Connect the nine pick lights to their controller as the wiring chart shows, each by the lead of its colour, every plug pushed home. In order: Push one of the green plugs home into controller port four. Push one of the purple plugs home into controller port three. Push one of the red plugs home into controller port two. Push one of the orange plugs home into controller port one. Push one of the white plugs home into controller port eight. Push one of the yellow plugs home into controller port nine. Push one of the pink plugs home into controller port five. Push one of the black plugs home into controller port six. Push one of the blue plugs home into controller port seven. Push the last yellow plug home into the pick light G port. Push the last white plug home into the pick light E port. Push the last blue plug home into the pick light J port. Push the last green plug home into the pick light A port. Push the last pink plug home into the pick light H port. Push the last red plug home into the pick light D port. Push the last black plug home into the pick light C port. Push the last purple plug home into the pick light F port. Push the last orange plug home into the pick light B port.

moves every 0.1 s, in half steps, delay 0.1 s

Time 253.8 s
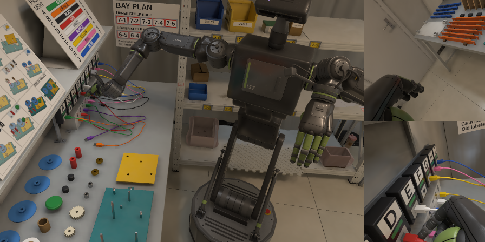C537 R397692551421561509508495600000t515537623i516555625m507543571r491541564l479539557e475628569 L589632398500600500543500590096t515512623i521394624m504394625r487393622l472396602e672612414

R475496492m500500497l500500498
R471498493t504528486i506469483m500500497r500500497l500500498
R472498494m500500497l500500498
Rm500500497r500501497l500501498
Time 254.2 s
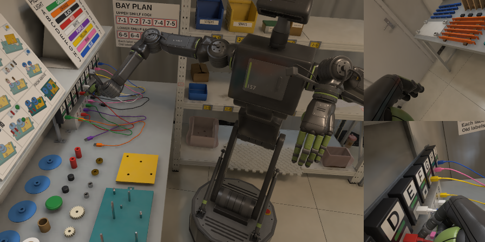C537 R395692551422561510509495599000t514539623i516555625m507543568r490540560l479539554e474629567 L590631398499600500543500590096t515512623i521394624m504394625r487393622l472396602e672612414

hold
Rt505528487m500501498r500501498l500501498
Rt505527488
R486498497t504519493i505477489m500500501r500500501l500500501
R495498502t502502499i501494497r500500504l501499505
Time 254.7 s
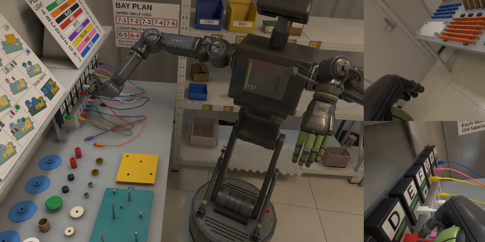C537 R395692551422561510509495599000t514539623i516556625m507544564r490541557l478541551e474629567 L590631398499600500543500590096t515512623i521394624m504394625r487393622l472396602e672612414

R499498504499496502500t501491501i499507500m499500506r500499508l500499505
R501498503t501490501i499509500m499500505l500499503
R506494502t502489502i499509501r500499504l500500502
R514490501t501495501m500500502l500500502
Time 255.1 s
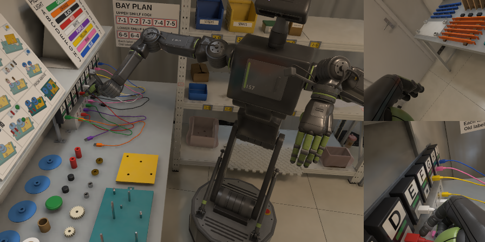C537 R395692550421561508507496600008t515531624i515563625m506544570r490540565l478539556e474628569 L589632397500600500543500590096t515512623i521394624m504394625r487393622l472396602e672612414

R529482503t500499500i500501500m500500502
R542476502500502500500i500499500m500500502l500500502
R554474506501510496500m500500502
R555476507500516494500i500499500m500500502
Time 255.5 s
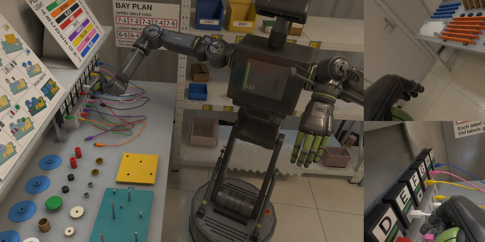C537 R402688551421561510509495600012t515528624i515566626m506544572r490540566l478539559e476625572 L589632398500600500543500590096t515512623i521394624m504394625r487393622l472396602e672612414

R537484504500512496500
hold
hold
Rt500505500i500494500
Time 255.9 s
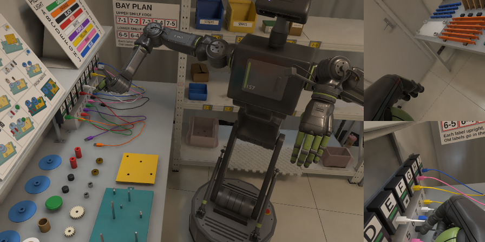C537 R408686552424563515515495599011t515528624i515565626m506544574r490540566l478539559e477624574 L589632397500600500543500590096t515512623i521394624m504394625r487393622l472396602e672612414

R504496501
Ri501494500
Rt500504500i501494500
Rt500504500i501494500
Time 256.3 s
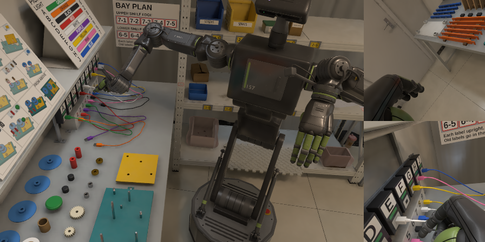C537 R408686552424563515515495599003t515533624i516559626m506544574r490540566l478539559e477624574 L589632398500600500543500590096t515512623i521394624m504394625r487393622l472396602e672612414

Rt500504500i501494500
Rt500504500i501495499
Rt500504500i500496499
Rt500504500
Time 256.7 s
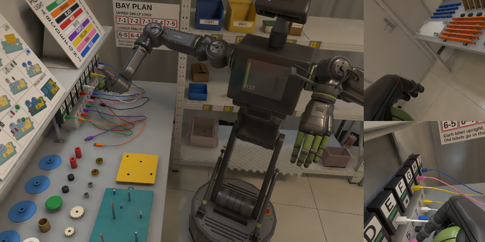C537 R408686552424563515515495599000t515538624i517552625m506544574r490540566l478539559e477624574 L589632398500600500543500590096t515512623i521394624m504394625r487393622l472396602e672612414

Rt500505500
Rt500508497i501491497m500500499
Rt501512496i502487496m500500497r500500497l501500497
R507500505501502498500t500504498i501494498
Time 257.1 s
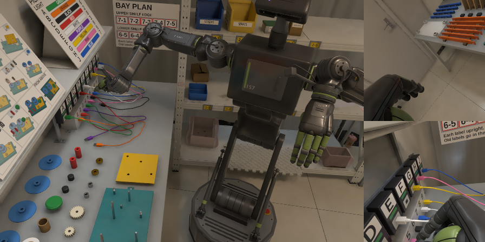C537 R408686552424563515515495599000t515541624i517551626m506544573r490540566l478539559e477624574 L589632398500600500543500590096t515512623i521394624m504394625r487393622l472396602e672612414

R535510526500514494500m500500497r500500497
R560524549502526490500t500503499i500501500m500500498r499501498l500500498
R559544551503526488500i500501500m500499500r499501500l500500501
R547566540502522490500m500500502r500501502
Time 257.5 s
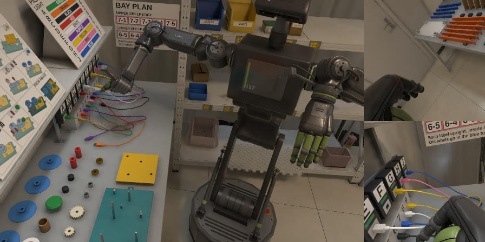C537 R416690559430567525527493596000t515538625i517549625m506544570r490540562l479540556e478623575 L589632398500600500543500590096t515512623i521394624m504394625r487393622l472396602e672612414

R533580526500514494500m500500502r500500502
R521580517m500500502r500500502l500500501
R516568513i500501500
R515552510l500500501
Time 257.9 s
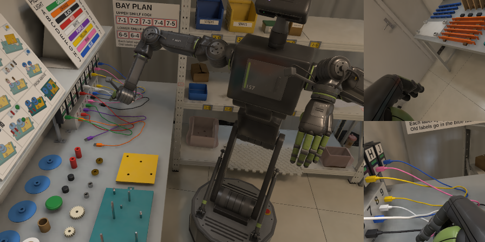C537 R422708565434569531534491594000t514538625i517549625m506543572r490540564l479540558e475627571 L589632397500600500543500590096t515512623i521394624m504394625r487393622l472396602e672612414

R510528506
hold
hold
Rt500504499
Ri500502500
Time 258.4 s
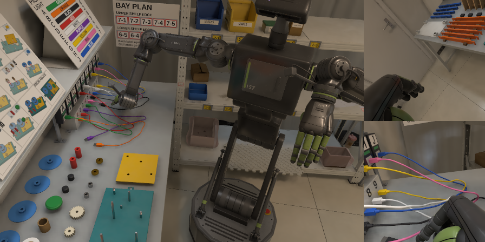C537 R424714566435569530534491594000t514538625i517549625m506543573r490540565l478540559e474630568 L589632398500600500543500590096t515512623i521394624m504394625r487393622l472396602e672612414

hold
hold
hold
Rt500503499
Rm500500501
hold
Rt500504499
hold
Rm500500499
hold
Rt500503499
hold
hold
Rt500504499
hold
hold
hold
Rt500503499i500502500
hold
hold
hold
Rt500504499
hold
hold
hold
Rt500503499
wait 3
Rt500504499
Rr500500499l501500499
R502498501
R503508499502504501500
R503518497503506503500
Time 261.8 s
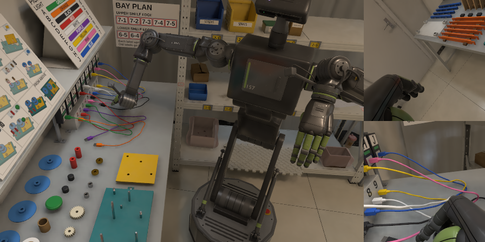C537 R424714566435569530534491594000t514538625i517550625m506543573r490540564l479540558e474630568 L589632398500600500543500590096t515512623i521394624m504394625r487393622l472396602e672612414

R503518499t500503499
R503514503i500502500
R504508506t500500499i500505501r500500501l500500501
Rt500493500i499513502m500500501
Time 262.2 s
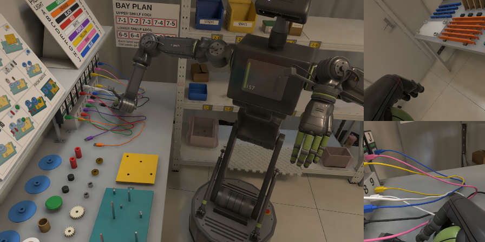C537 R424718566434568533537490592000t514538625i518550625m506543573r490540564l479540558e473633565 L589632397500600501543500590096t515512623i521394624m504394625r487393622l472396602e672612414

Rt500489499i499514500r500500502l500500502
Rt500490500i498516500m500500501
Ri498509499m500500501
Rt501499500
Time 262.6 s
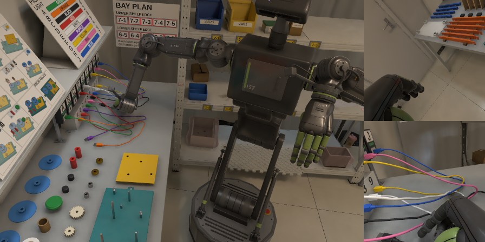C537 R424718566434568533537490593009t514529624i517562626m506543574r490540566l479539560e473634565 L589632398500600500543500590096t515512623i521394624m504394625r487393622l472396602e672612414

Ri499501500
R502498501t500501500
R499508502
R497520503
R491516505
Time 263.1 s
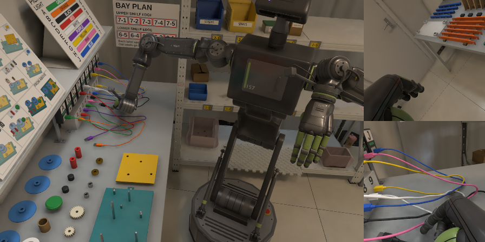C537 R424719566434568533537491592012t515528624i515567626m506543574r490540566l479539560e473634565 L589632398500600500543500590096t515512623i521394624m504394625r487393622l472396602e672612414

R484504509
R481500510
R479500509t498499501
R479500509i500499500
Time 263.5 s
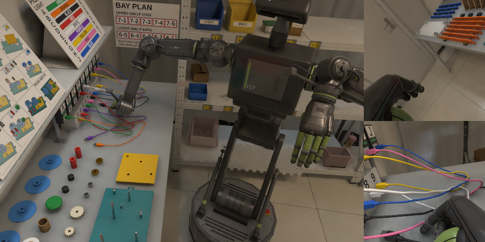C537 R420721567434568533537491592011t516529624i515567626m506543574r490540566l479539560e473636563 L589632397500600501543500590096t515512623i521394624m504394625r487393622l472396602e672612414

R479500509
R479502511t497498501
R479502511
R479502509t496497500
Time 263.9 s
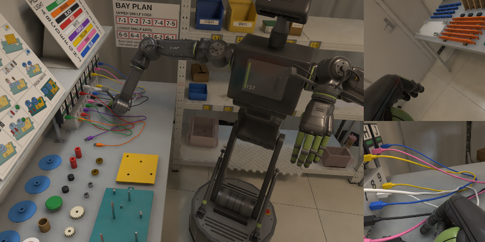C537 R415721569434568533537491592009t517531624i515566626m506543574r490540566l479539560e473637563 L589632397500600500543500590096t515512623i521394624m504394625r487393622l472396602e672612414

R479502509i500499499
R479502511t496496500
R481502510e496502488
R489504506t496496501
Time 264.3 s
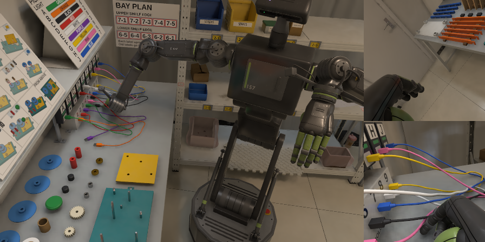C537 R411721571434568533537491592009t516530624i515565625m506543574r490540566l479539560e473638562 L589632397500600501543500590096t515512623i521394624m504394625r487393622l472396602e672612414

hold
Rt495496501
Rt495495500i500499500
hold
Rt494495500
R500504500t496500501i500496500
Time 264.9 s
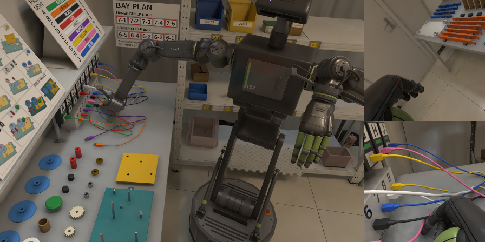C537 R409721572434568533537491592009t516530624i515565625m506543574r490540566l479539560e472638561 L589632397500600501543500590096t515512623i521394624m504394625r487393622l472396602e672612414

Rt498502501
Rt499503500i501495500
Rt499504500i501495500
Rt498504500i500495500
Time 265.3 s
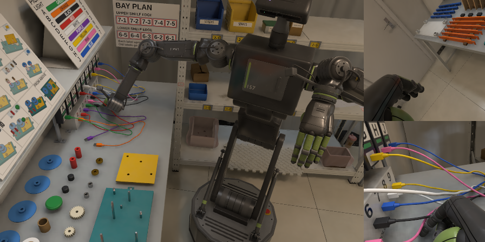C537 R409721571434568533537491593004t517533624i516561625m506543574r490540566l479539560e472638560 L589632397500600501543500590096t515512623i521394624m504394625r487393622l472396602e672612414

Ri500495500
Rt497504500i500495500
Rt497504500i501495500
Rt497505500i501494500
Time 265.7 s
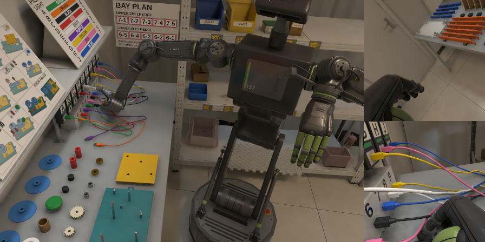C537 R409721572434568533537491593000t518537625i516555626m506543574r490540566l479539560e472638560 L589632397500600501543500590096t515512623i521394624m504394625r487393622l472396602e672612414

Rt497505500i501494499
Rt497506499i501494498
Rt496508499
hold
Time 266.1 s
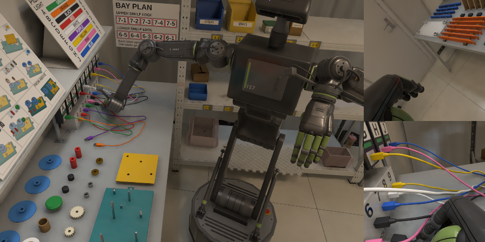C537 R409721572434568533537491593000t519539625i517551626m506543574r490540566l479539560e472638560 L589632397500600500543500590096t515512623i521394624m504394625r487393622l472396602e672612414

Rt496505499i500499500
Rt497512495i501490496m500500499r500500499l500500499
Rt499522490i504479491m500500497r500500497l500500497
Rt500528486i506472486
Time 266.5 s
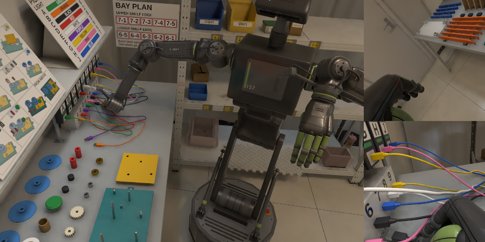C537 R409722572434568533537491593000t519542625i517551626m506543574r490540565l479539559e472638560 L589632397500600500543500590096t515512623i521394624m504394625r487393622l472396602e672612414

Rm500500497r500500497l501501497
Rm500500497r500500497
R513498499m500500497r500500497l501501498
R524496494m500500497r500500497l500500498
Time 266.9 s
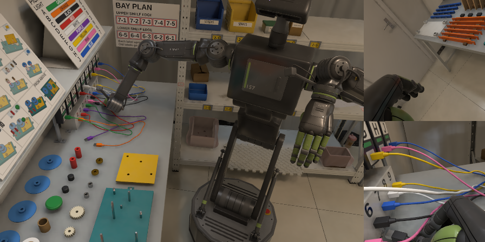C537 R409722572434568533537491592000t519543625i517551626m506543569r490540561l479540556e472638560 L589632398500600500543500590096t515512623i521394624m504394625r487393622l472396602e672612414

R532496491m500500497l500500498
R534496490t498521491i504478490m500500497r500501497l500500498
R532494489t497513495i502486495m500500497l500501498
R530494490m500500497r500501498l500501498
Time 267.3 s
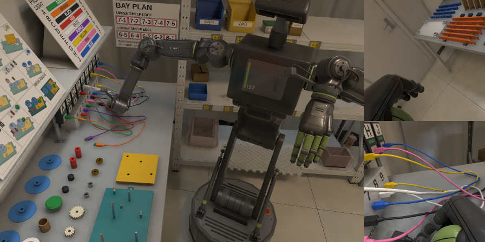C537 R415721569434568533537491593000t519543625i517552626m506544566r490541558l479541553e473637562 L589632398500600500543500590096t515512623i521394624m504394625r487393622l472396602e672612414

R519496495t498513495m500501498
Rr499501499
Rm500501499
Rt498516494i503485494r500501499
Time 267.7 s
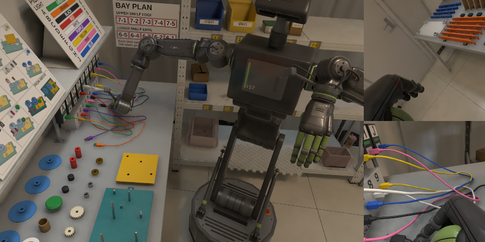C537 R418721568434568533537490593000t518542625i517551625m506544563r490542557l478542551e473636563 L589632398500600500543500590096t515512623i521394624m504394625r487393622l472396602e672612414

Rt499519493i504482493r500501499
Rt499522492i504480491
Rt499525491i503478490
Rt500528489i505476488
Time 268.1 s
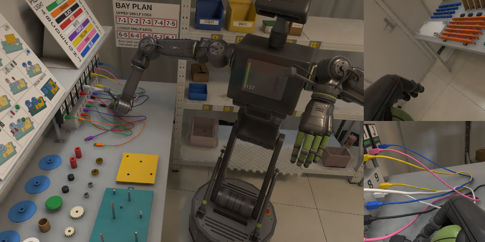C537 R418721568435568533537490593000t518542625i517551625m506545562r490543556l478542551e473636563 L589632398500600500543500590096t515512623i521394624m504394625r487393622l472396602e672612414

Rt500528488i505474487
Rt500530486i506471485
Rt500530486
hold
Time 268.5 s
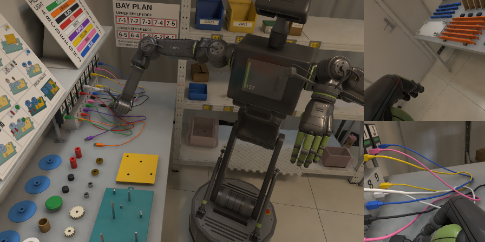C537 R418721568435568533537490593000t519543625i517551626m506545562r490543556l478542551e473636563 L589632398500600500543500590096t515512623i521394624m504394625r487393622l472396602e672612414

Rt500526489i505475488
Rt499519492i504481491m500500502r500500501l500500501
Rt497503497i500499499m500499506r500497503l501498503
Rt497491499i499510500m500499510r500498506l501497505
Rt497487499i499513500m500499509r500499508l501498506
Rt498487500i499510500r500500506
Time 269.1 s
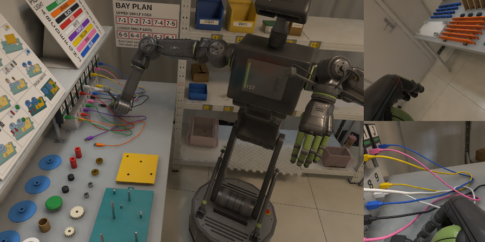C537 R418721568435568533537490593000t517541624i516555626m506544569r490540559l479540554e473636563 L589632398500600500543500590096t515512623i521394624m504394625r487393622l472396602e672612414

Rr500501503l500500503
Rt498494501r500500502
hold
R503490499t498496500
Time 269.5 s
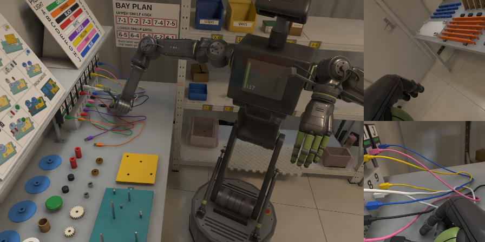C537 R418721568434568533537490592009t516530624i515564626m506543574r490541565l479539559e473636563 L589632398500600500543500590096t515512623i521394624m504394625r487393622l472396602e672612414

R503480499
R507470494t499500500
R513464488t500502500
R517466485
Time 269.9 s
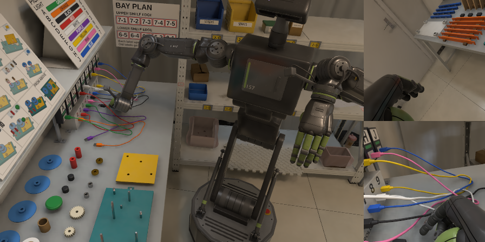C537 R419718568435568533537491593012t514527624i515564626m506543574r490540566l479539559e473634565 L589632398500600500543500590096t515512623i521394624m504394625r487393622l472396602e672612414

R516472487
R510484491
hold
hold
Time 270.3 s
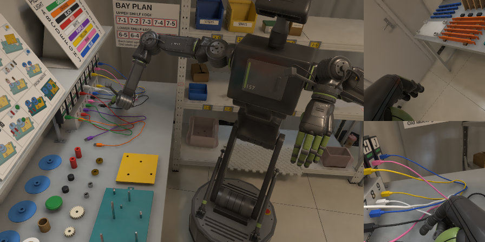C537 R421712565435568533537491593010t515528624i515564626m506543574r490540566l479539559e474631567 L589632398500600500543500590096t515512623i521394624m504394625r487393622l472396602e672612414

hold
Rt500504500i500496500
Rt500505500i500494500
Rt500505500i500494500
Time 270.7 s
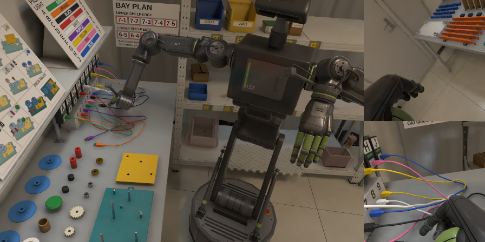C537 R421712565435568533537491592007t515530624i515562626m506543574r490540566l479539559e474631567 L589632398500600500543500590096t515512623i521394624m504394625r487393622l472396602e672612414

R502496501t501505500i501494500
Rt500504500i501494500
Rt500504500i501494500
Rt500504500i501495499
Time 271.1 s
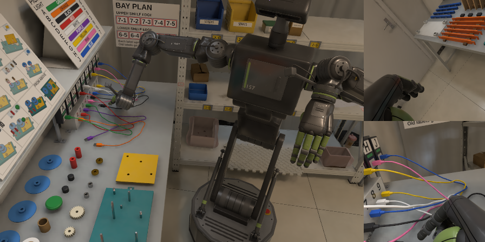C537 R421712565435568533537490592000t515536624i516555626m506543574r490540566l479539559e474631567 L589632398500600500543500590096t515512623i521394624m504394625r487393622l472396602e672612414

Rt500505500
R504498501t500505500
R511500504499490497500t500503499i500497499
R520502510498478495500t501507497i501492497m500500497r500500497l500501498
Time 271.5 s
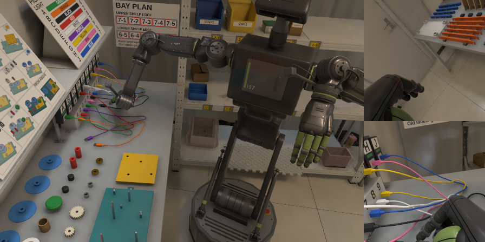C537 R421712564434568532536491593000t515540625i517552626m506543574r490540566l479539559e474631567 L589632397500600500543500590096t515512623i521394624m504394625r487393622l472396602e672612414

R519508512498480495500t501504498i501494498l501500497
R516518508499486497500m500500497r500500497l501500497
R510522506t500504499m500500497r500500497l500501498
R506520507l500501499
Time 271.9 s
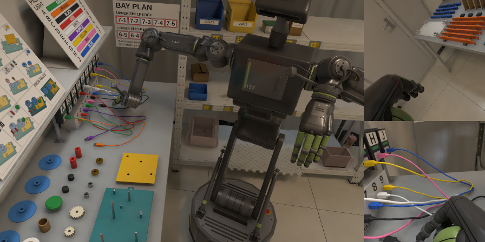C537 R425716566433570523523491597000t515540624i517551625m506543571r490540563l479539556e475629570 L589632398500600500543500590096t515512623i521394624m504394625r487393622l472396602e672612414

R502510505t500502499i500498499m500500499r500501500
R501502503t500495500i499506501m500500503r500500502l500500502
Rt500490500i498512500m500500505
Rt500490500i498512500r500500502
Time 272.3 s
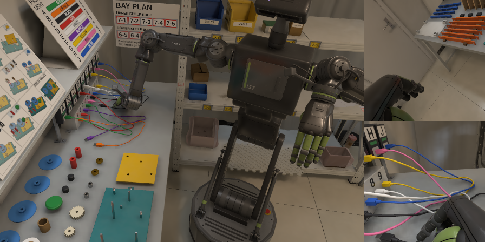C537 R425718567433570523523491597000t515537624i516554626m506543571r490540563l479540557e475630569 L589632397500600500543500590096t515512623i521394624m504394625r487393622l472396602e672612414

Rr500500502l500500502
Rr500500502
Rr500500502
Ri500501500l500499501
R501508503
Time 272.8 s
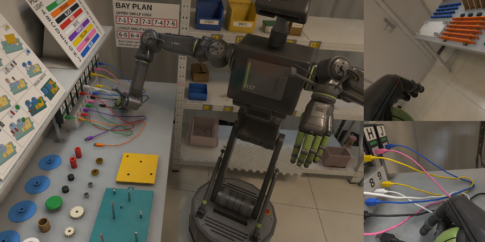C537 R425718567433570523523490597010t515529624i515564625m506544574r490540566l478540559e475630569 L589632398500600500543500590096t515512623i521394624m504394625r487393622l472396602e672612414

R497518501
R490516503
R483506506
R480500507l501500500
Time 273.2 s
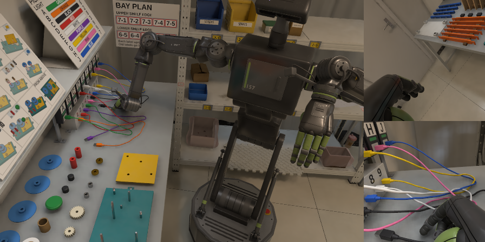C537 R423721567433570523523490597009t516530624i515564625m506544574r490540566l478539560e474632567 L589632397500600500543500590096t515512623i521394624m504394625r487393622l472396602e672612414

R479500505
R479500505t498498501
R478500506t497498501
R478500506
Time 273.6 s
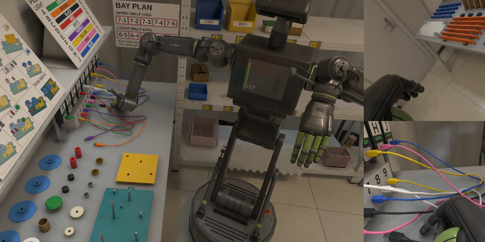C537 R419721568433570523523490597009t517530624i515564625m506544574r490540566l479539560e474633567 L589632397500600500543500590096t515512623i521394624m504394625r487393622l472396602e672612414

R477502504t497497501
R477502504
R478502506t496496500
R478502506t496496500
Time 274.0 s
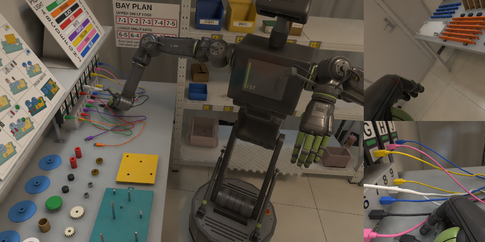C537 R414721570433570523523490597009t516530625i515564625m506544574r490540566l479539560e474634566 L589632397500600500543500590096t515512623i521394624m504394625r487393622l472396602e672612414

R479502505
R486504503t496496501
hold
R498506499
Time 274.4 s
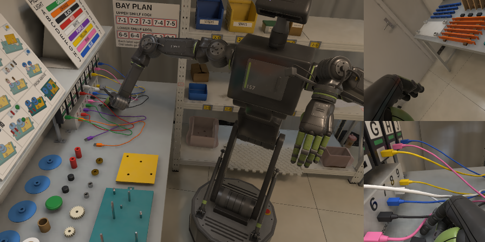C537 R409721571433570523523491597010t516530624i515565625m506544574r490540566l479539560e473634565 L589632397500600500543500590096t515512623i521394624m504394625r487393622l472396602e672612414

Rt495496500
hold
hold
Rt496499501i500497500
R500504500t498502501i500496500
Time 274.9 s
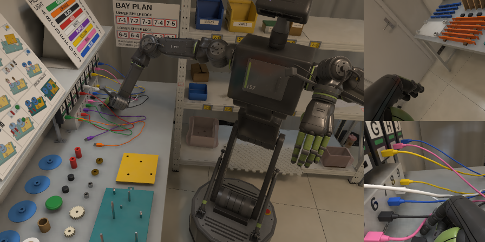C537 R409721571432570523523491597009t516530624i515565625m506544574r490540566l479539560e473635564 L589632397500600501543500590096t515512623i521394624m504394625r487393622l472396602e672612414

Rt499503500i501495500
Rt499504500i501495500
Rt498504500i500495500
Rt498501499i500497499
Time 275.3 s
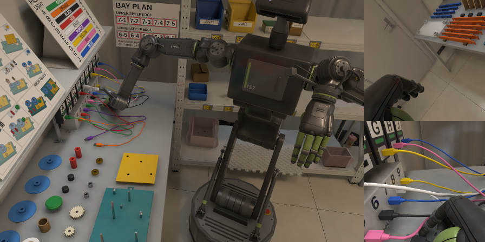C537 R409721570433570523523491597003t518534624i516560626m506544574r490540566l479539560e473635564 L589632397500600501543500590096t515512623i521394624m504394625r487393622l472396602e672612414

Rt498512496i502486495m500500498r500500498l500500498
Rt499522492i504477491m500500497r500500497l500500497
Rt500527489i505473488m500500497
Rm500500497r500500497l501500497
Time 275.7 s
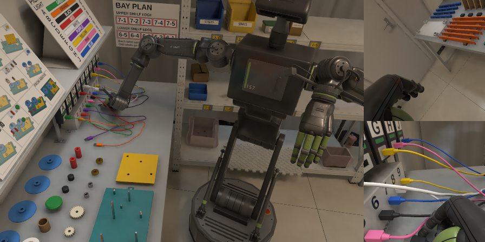C537 R409721570433570523523491597001t518535624i517558626m506544572r490540564l479539557e473635564 L589632397500600501543500590096t515512623i521394624m504394625r487393622l472396602e672612414

R503500503m500500497r500500497
R513498501m500500497r500500497l501501498
R522498498m500500497r500500497l500500498
R530496495
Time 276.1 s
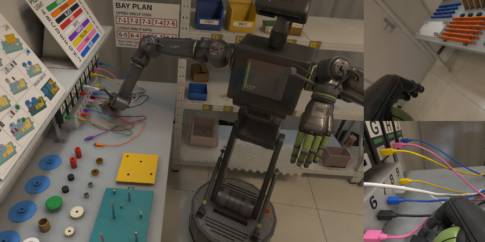C537 R410721570433570523523491597001t518535624i516558625m506544568r491540561l479540555e473635565 L589632398500600500543500590096t515512623i521394624m504394625r487393622l472396602e672612414

R535496492t500526489m500500497r500501497l500500498
R535496492t500525490i504475488m500500497l500501498
R532496495t500517494i503482493m500500497r499501498
R522496498t499512496i501487495m500501498r499501498l500501499
